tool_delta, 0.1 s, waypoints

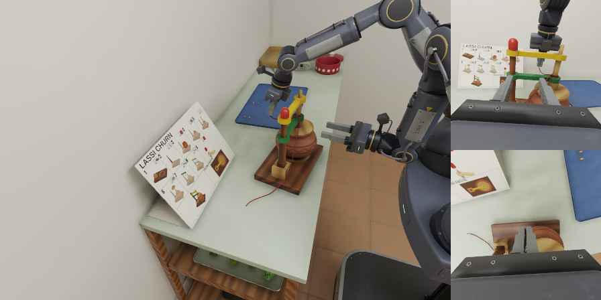R 132 546 897, -22 97 14, 53 0 85, 2. L 294 524 717, -85 0 53, 53 0 85, 50. Base. Camera 781, -6 63 78, 100 9 0

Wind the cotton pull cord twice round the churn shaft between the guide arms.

R500500500500501499498 L501498493501499500500 B500501499
